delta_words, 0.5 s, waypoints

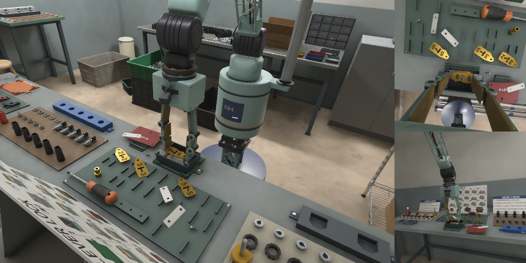R -38 467 598, -1 100 0, -85 -1 53, 73. Base. Camera 1386, 3 56 83, 100 -5 0

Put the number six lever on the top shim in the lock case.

R down 2 tipaway 0 close 5 B500500500
